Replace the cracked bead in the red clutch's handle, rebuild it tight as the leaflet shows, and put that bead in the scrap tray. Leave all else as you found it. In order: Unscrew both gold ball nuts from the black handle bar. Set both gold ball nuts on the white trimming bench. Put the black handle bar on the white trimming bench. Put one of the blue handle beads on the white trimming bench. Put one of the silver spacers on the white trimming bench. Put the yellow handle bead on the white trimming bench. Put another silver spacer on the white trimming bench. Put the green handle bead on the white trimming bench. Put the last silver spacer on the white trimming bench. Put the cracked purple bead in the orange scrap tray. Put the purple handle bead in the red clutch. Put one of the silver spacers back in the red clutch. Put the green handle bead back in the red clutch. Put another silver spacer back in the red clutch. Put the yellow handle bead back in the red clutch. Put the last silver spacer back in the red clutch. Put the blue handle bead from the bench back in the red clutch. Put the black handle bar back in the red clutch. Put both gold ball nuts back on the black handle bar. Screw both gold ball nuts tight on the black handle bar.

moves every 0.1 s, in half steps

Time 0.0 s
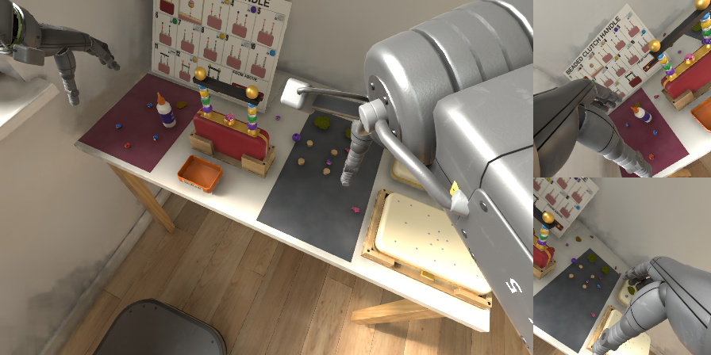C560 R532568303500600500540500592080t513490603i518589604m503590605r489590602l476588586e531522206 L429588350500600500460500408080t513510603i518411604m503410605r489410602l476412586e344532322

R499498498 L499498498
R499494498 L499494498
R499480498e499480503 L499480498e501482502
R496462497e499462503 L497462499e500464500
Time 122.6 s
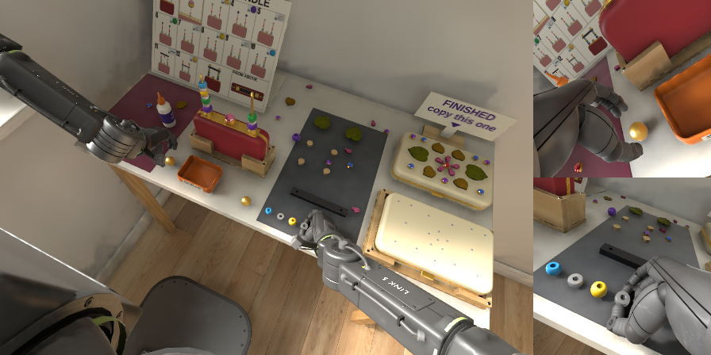C560 R530663311461591518542500591005t515526589i515550590m506538553r491535547l482535543e563572234 L442652355500600499475499403045t513489604i520432605m506432605r492466555l482467550e377564352

Rt500499500i500501500
Rt500498500i500502500
Rt500497500i500502500
Rt499496501i499503501
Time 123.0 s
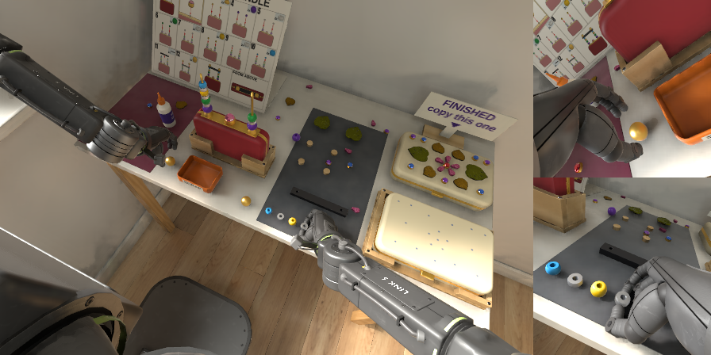C560 R530663311462591518542500591008t516524588i515552589m506538553r491535547l482535543e563572234 L442652356500600499475499403045t513489604i520432605m506432605r492466555l482467550e377564352

Rt498490502i498511501m500499504r500499503l500500501
Rt497488503i497514502m500500505l500498505
Rt497488502i498514502m500500505r501498504l500499503
Rt496490502i498510502m500500505r500500505
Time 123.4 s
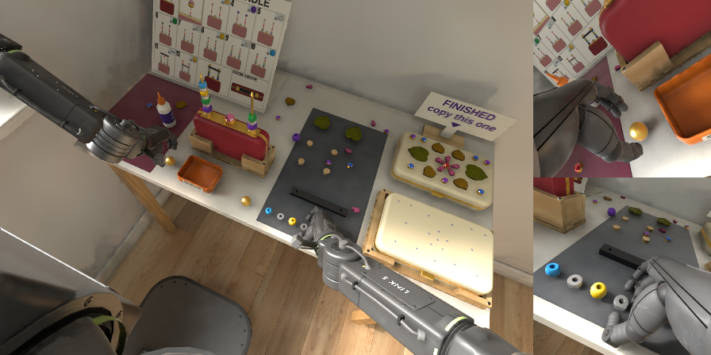C560 R530663311461591518542500591022t515515590i514564590m506537558r492533551l482534546e563572234 L442652356500600499475499403045t513489604i520432605m506432605r492466555l482467550e377564352

Rt497492501i499507502m500499504r500500504l501499502
Rt498498501i500502501m500499504r500500503l501499504
Rt498501500i500496500m500500501r500500501l501499503
Rt499505499i501492499m500500498r500501498l500501499
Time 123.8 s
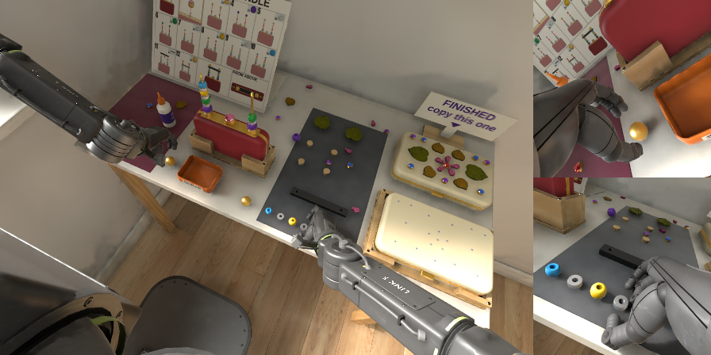C560 R530662311461591518542500591024t515514590i513566591m506536562r492533555l482533549e563572234 L442652355500600499475499403045t513489604i520432605m506432605r492466555l482467550e377564352

R497492499t499507499i501490498r500500497l500500498
R497468502t499508499i501492499m500500497
R488440520t499499501i499504502m500500502r500500502l500500501
R471422543r500500502
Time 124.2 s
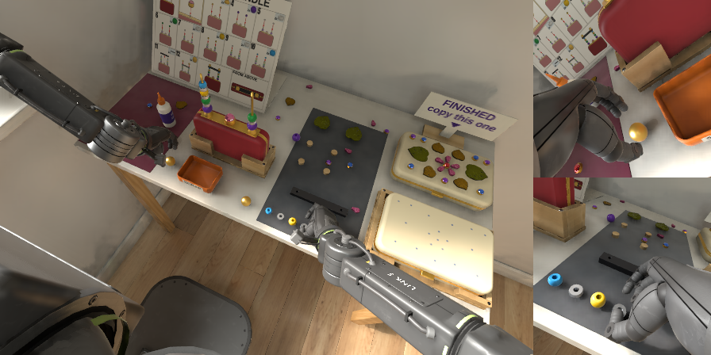C560 R529657312462591518542500591016t514519590i514559591m506536560r492534554l482533548e564569234 L442652356500600499475499403045t513489604i520432605m506432605r492466555l482467550e377564352

R457416567
R446416585r500500502l500500501e505466575
R445418595t500499500r500500501e500468587
R443418596r500500501e494468592
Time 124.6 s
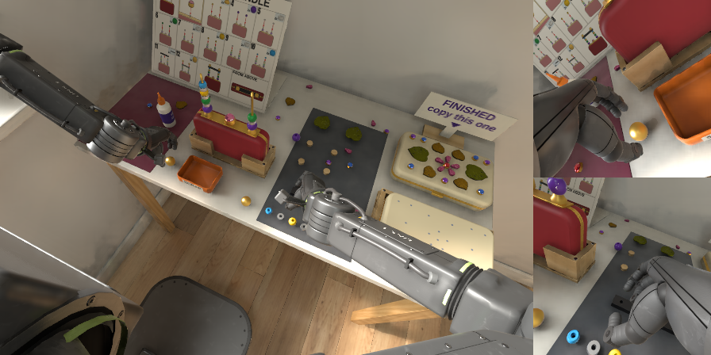C560 R522644325462591518542500591021t514516591i513563592m506536562r492534555l482533549e565564244 L442652356500600499475499403045t513489604i520432605m506432605r492466555l482467550e377564352

R443418596e486470595
R442418594e482464595
R442418594e477458595
R442418594e469456597
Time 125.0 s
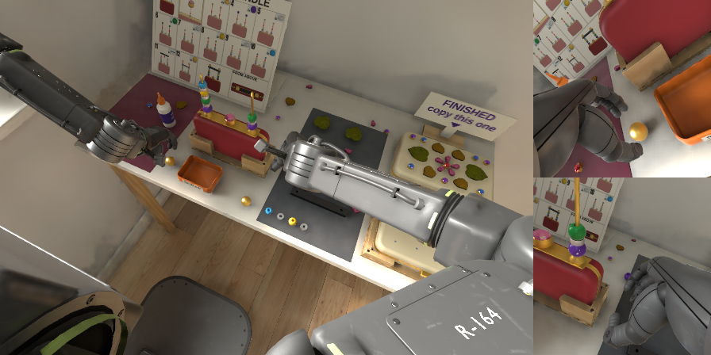C560 R511629344461591517542500591021t514516591i513563592m506536562r492534555l482533549e563558260 L442652356500600499475499403045t513489604i520432605m506432605r492466555l482467550e377564352

R442428589
R440444577
R441468558
R445488537
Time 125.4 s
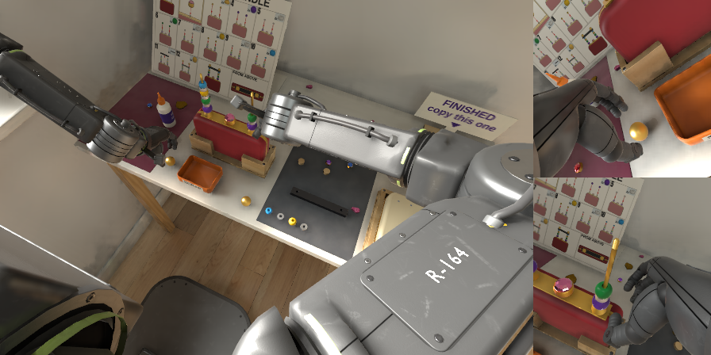C560 R503621356462591517542501591021t514516591i513563592m506536562r492534555l482533549e557552274 L442652356500600499475499403045t513489604i520432605m506432605r492466555l482467550e377564352

R457498522
R475502509
hold
hold
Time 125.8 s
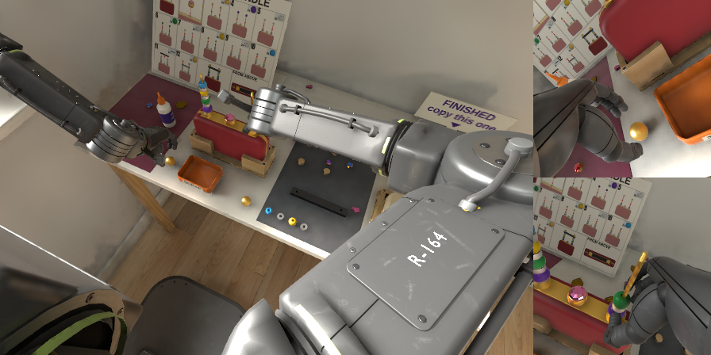C560 R497621359462591517542500591021t514516591i513563592m506536562r492534555l482533549e554554279 L442652356500600499475499403045t513489604i520432605m506432605r492466555l482467550e377564352

hold
Rt500503500i500497500
R501498497t501509500i501491500
Rt500505500i500499499
Rt500503499i500497499m500500499r500500499
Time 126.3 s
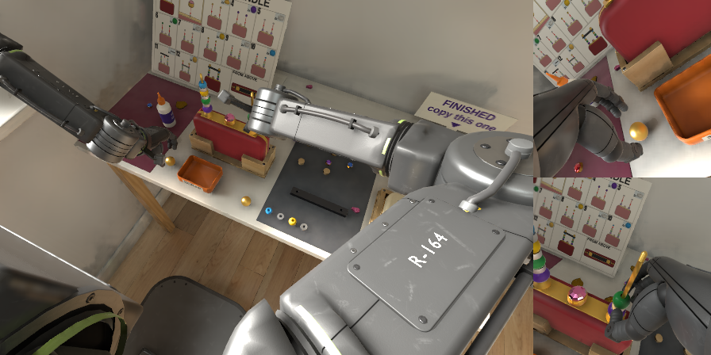C560 R497621359462591517542500591012t514522591i514557592m506536562r492534555l482533549e554554279 L442652356500600499475499403045t513489604i520432605m506432605r492466555l482467550e377564352

Rt500499500i501496500m500500501r500501500
Rt500501500i500496500r500500501
Rt500502500i500496500r500500501
Rt500504500
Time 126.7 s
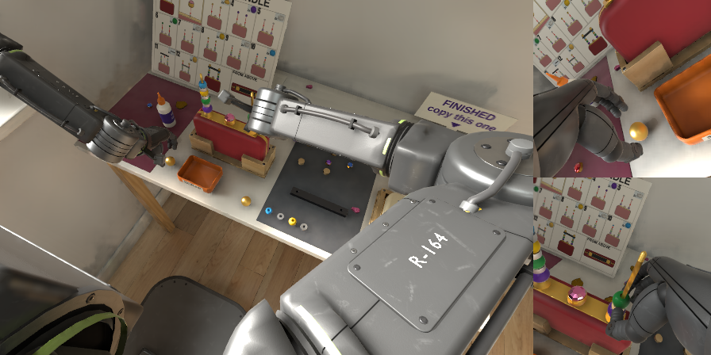C560 R497621359462591517542500591010t514523591i515554591m506536563r492534556l482533549e554554279 L442652356500600499475499403045t513489604i520432605m506432605r492466555l482467550e377564352

Ri500498500
R499498498t500501499i500498499m500500499r500500499
R499488498t501503498i501495498m500500498r500500498l501500499e501486502
R499474498t501507496i501492496m500500497r500500497l501500498e501480502
R499450498502500499500t501507497m500500497e505468497
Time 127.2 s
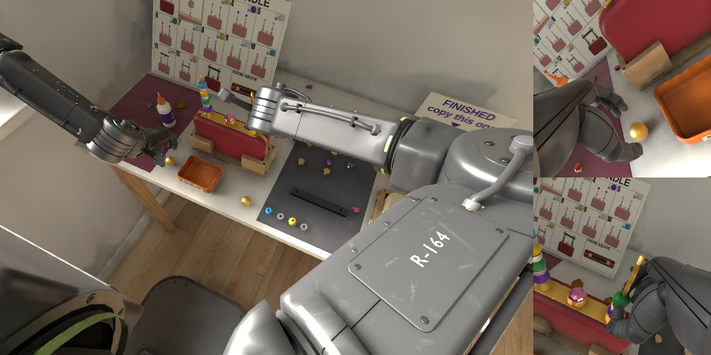C560 R497619359462591518542500591007t514524590i515553591m506536561r492534554l482533548e554552279 L442652356500600499475499403045t513489604i520432605m506432605r492466555l482467550e377564352

R499430498t501508497i502492497m500500497r500500498l500500498e505454497
R499414498m500500497r500500498l500500498
R499410498i501492497r500500498
R499420498m500500497r500500498l500500498
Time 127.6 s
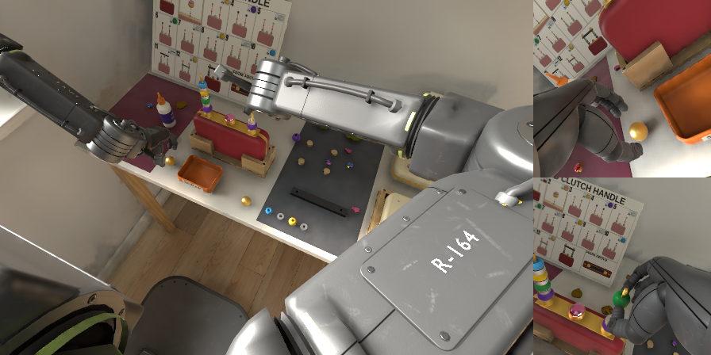C560 R497606359462591518542499591007t514525590i516552591m506537557r492534552l482533546e555544278 L442652356500600499475499403045t513489604i520432605m506432605r492466555l482467550e377564352

R503436496
R518464483m500500498r500500498l500501498
R537492468e523490460
R552532446m500501498r500501498e531512444
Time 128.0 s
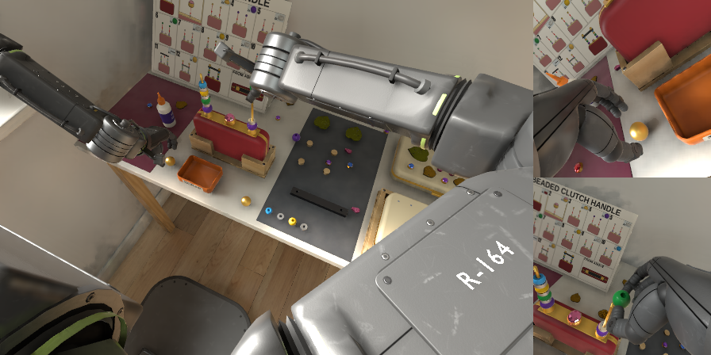C560 R499598358462591518542499591007t515525590i515552591m506537555r492534550l482534544e557540274 L442652356500600499475499403045t513489604i520432605m506432605r492466555l482467550e377564352

R558562431
R558584422
R558590420
R557592418r499501499l500501499
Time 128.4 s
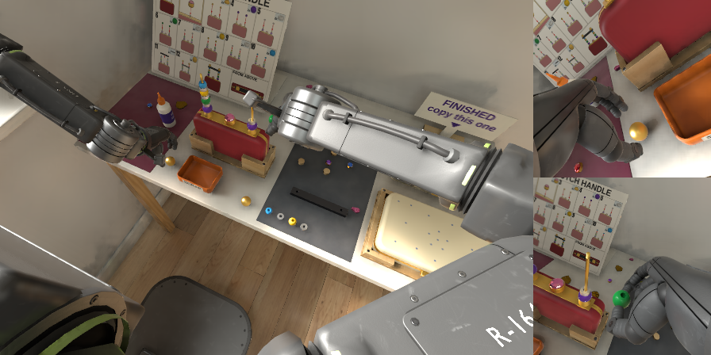C560 R510611345462591518542499591007t515525590i515552591m506538553r492534548l482534544e563547261 L442652356500600499474499403045t513489604i520432605m506432605r492466555l482467550e377564352

R557592418e520544420
R556590419e515538421
R556590419e509534426
R556590419
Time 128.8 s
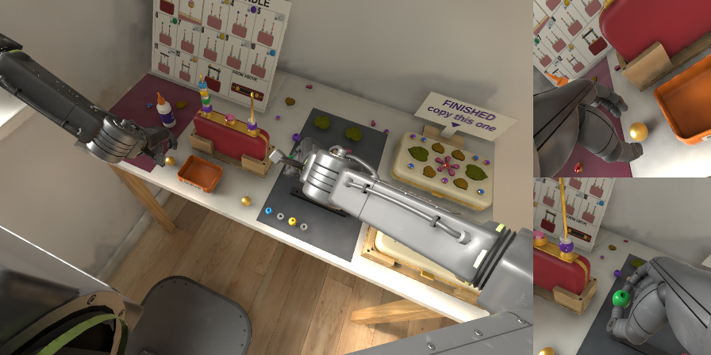C560 R519624333462591518542499591007t515525590i515552591m506538553r491535547l482535543e566554247 L442652356500600499475499403045t513489604i520432605m506432605r492466555l482467550e377564352

R557592418
R557592418
R557590418
R555590422
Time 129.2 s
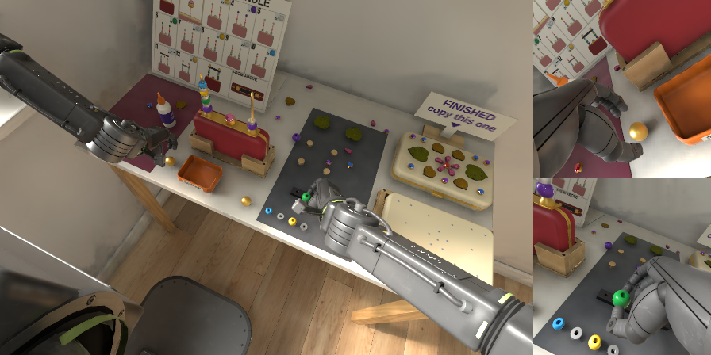C560 R530642317462591518542499591007t515525590i515552591m506538553r491535547l482535543e566560234 L442652356500600499475499403045t513489604i520432605m506432605r492466555l482467550e377564352

R550590429
R535584448
R519576469
R506558485
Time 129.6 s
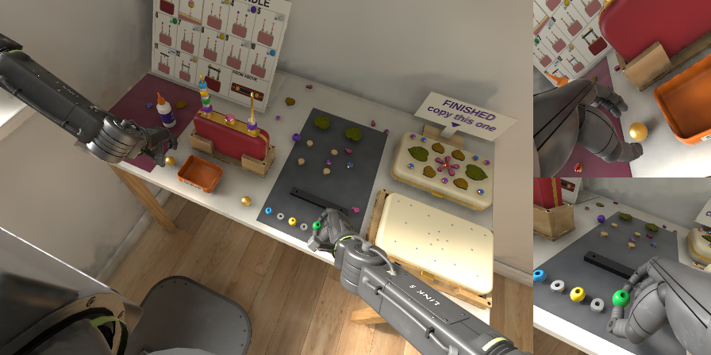C560 R537657308461590518542500591007t515525590i515552591m506538553r491535547l482535543e564567228 L442652355500600499475499403045t513489604i520432605m506432605r492466555l482467550e377564352

R500540496
R499520498
hold
hold
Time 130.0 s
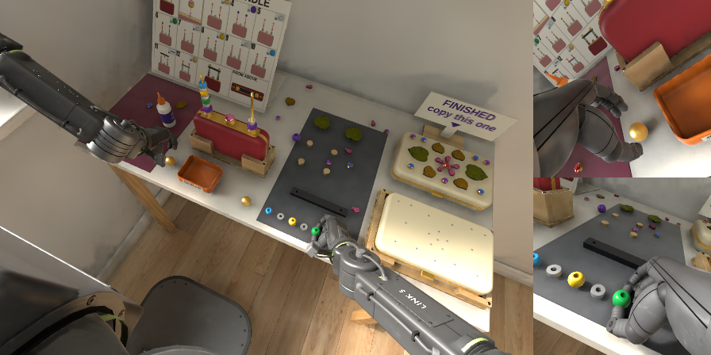C560 R537663307462591518542500591007t515525590i515552591m506538553r491535547l482535543e563571228 L442652356500600499475499403045t513489604i520432605m506432605r492466555l482467550e377564352

hold
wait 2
R497500502
hold
hold
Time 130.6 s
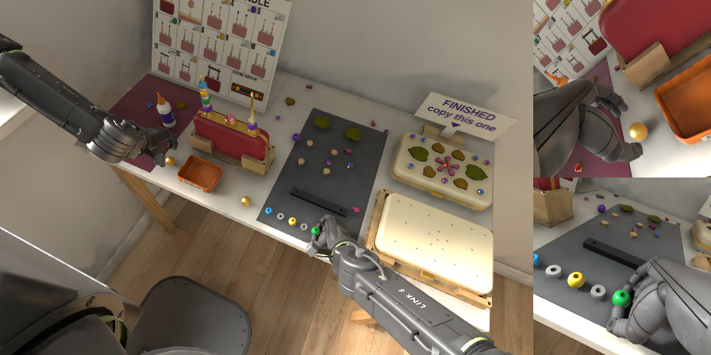C560 R537663308462591518542499591007t515525590i515552591m506538553r491535547l482535543e563571229 L442652355500600499475499403045t513489604i520432605m506432605r492466555l482467550e377564352

hold
Rt500505499i501494497r500501499
Rt500502499i500498499r500501500
Rt500499500i500501500r500499500
Rt500498500i500501500r500499500
Rt500497500i500501500
Rt500497500i500502500
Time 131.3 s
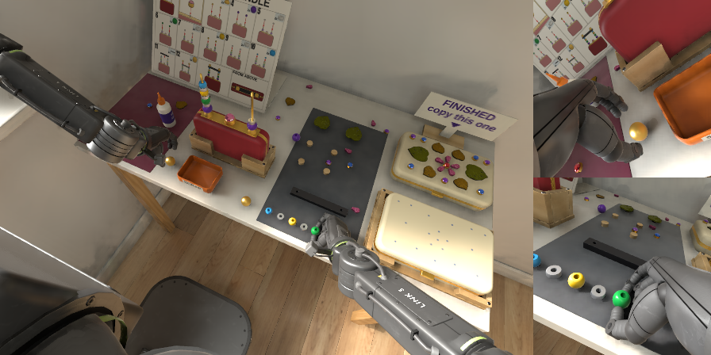C560 R537663308462591518542499591010t515523590i515554591m506538553r491535547l482535543e563571229 L442652356500600499475499403045t513489604i520432605m506432605r492466555l482467550e377564352

Rt499494501i499507500m500500501r500500501l500500501
Rt499493501i499508500m500499505r500499503
R499498498t499493501i499508500m500498506l500498504
Rt498495501i499506501m500499506r500499505l501497504
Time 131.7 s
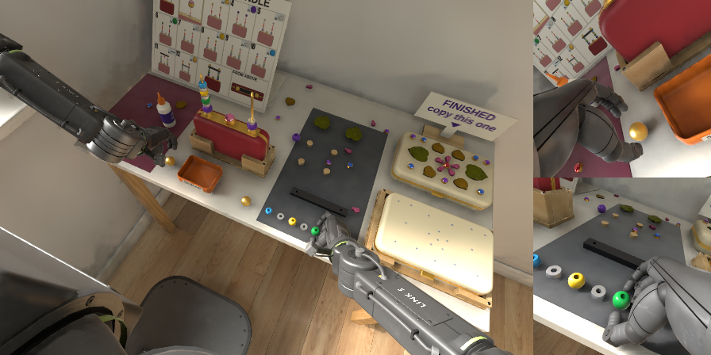C560 R537662308462591518542500591020t514516590i514562591m506536558r491534550l481534545e563571229 L442652356500600499475499403045t513489604i520432605m506432605r492466555l482467550e377564352

Rt498496501m500500504r500500504l501499504
Rt499500500i499500500m499501503r500500505l501500504
Rt500504499i501495499m500501501r500500502l500500502
Rt500508499i501492498m500500498r500501498l500500499
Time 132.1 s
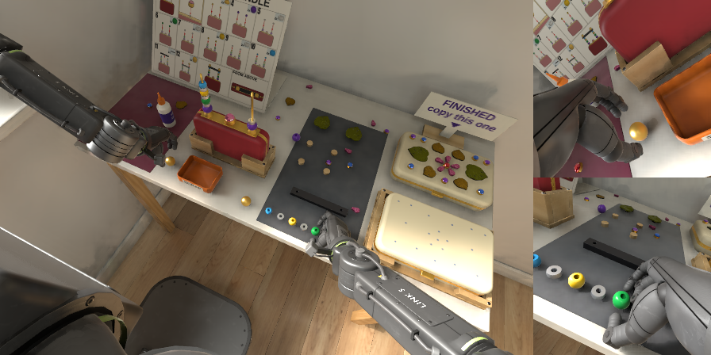C560 R537662308462591518542500591019t514517590i514561591m505537561r491534555l482533549e563571229 L442652356500600499475499403045t513489604i520432605m506432605r492466555l482467550e377564352

R500496500t500509499i501492498r500500497
R498478501t500508499i501494499m500500497
R494454506t500496501i499505502m500500503r500499502l500500501e512464505
R480436525r500500502
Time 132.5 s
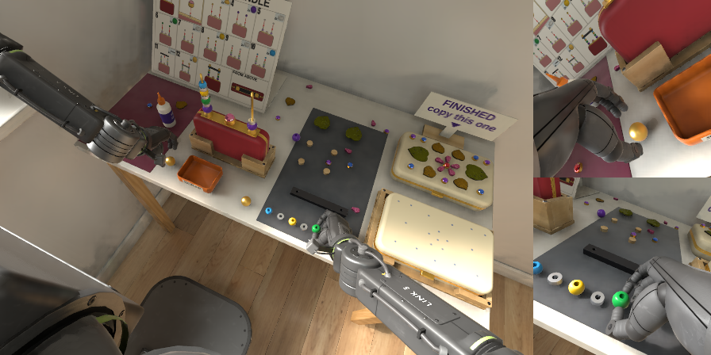C560 R537658308462591518542499591013t514522590i514558591m505536561r492533553l482533548e564568229 L442652356500600499475499403045t513489604i520432605m506432605r492466555l482467550e377564352

R464430547t500493501i499506502r500500502
R449432569t500497500i500502500r500500502l500500501
R441434583t500499500
R437436588
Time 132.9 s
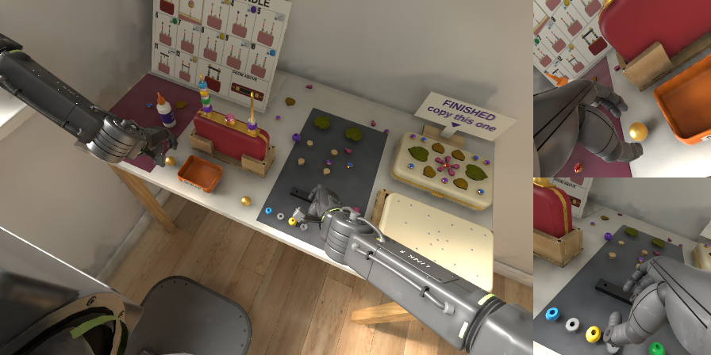C560 R529647320462591518542499591019t514517590i514562591m505536563r492533556l482533549e566563237 L442652356500600499475499403045t513489604i520432605m506432605r492466555l482467550e377564352

R437436588l501500501
R437436588e491476594
R437436588
R438436589
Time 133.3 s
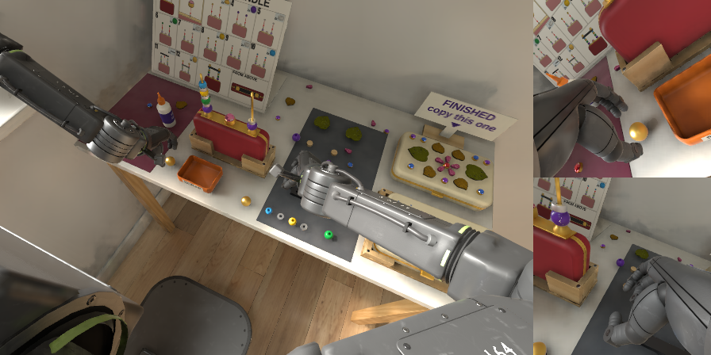C560 R518636336462591518542500591019t514517590i514562591m505536563r492533556l482533550e565560252 L442652356500600499475499403045t513489604i520432605m506432605r492466555l482467550e377564352

R436436590
R436434590
R436438586e465470590
R437452572e461478583
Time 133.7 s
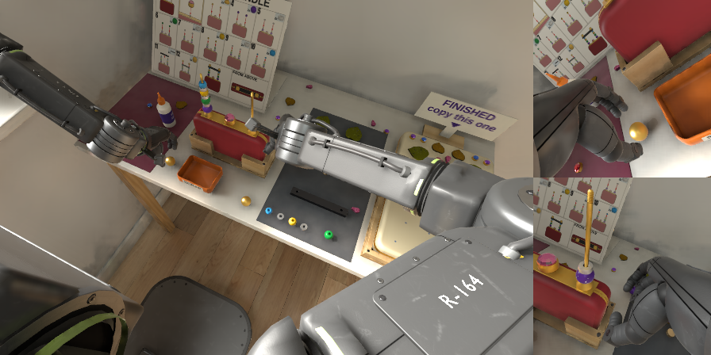C560 R507625352462591518542500591019t514517590i514562591m505536563r492533556l482533550e560555268 L442652356500600499475499403045t513489604i520432605m506432605r492466555l482467550e377564352

R440470556e462486571
R445488537
R455500525
R468504513
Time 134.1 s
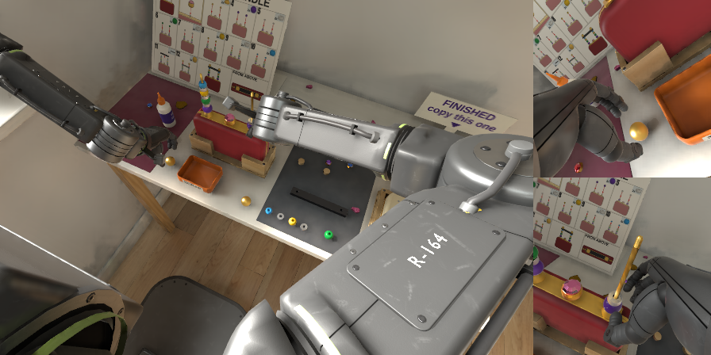C560 R498623359462591518542500591019t514517590i514562591m505536563r492533556l482533550e554554278 L442652356500600499475499403045t513489604i520432605m506432605r492466555l482467550e377564352

hold
hold
hold
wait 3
R500498496
